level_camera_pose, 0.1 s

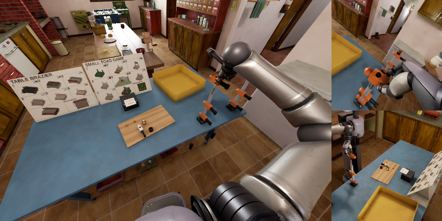R 257 302 457, -18 94 29, 85 0 52, 11, tips 13 23 105, 13 55 105, 5 38 52, -8 36 47. Base. Head -15 49. Camera 659, 0 75 66, 100 0 0
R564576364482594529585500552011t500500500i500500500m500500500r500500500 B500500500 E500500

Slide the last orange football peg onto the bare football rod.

R568576365484594530589501546000t501510497i501490498
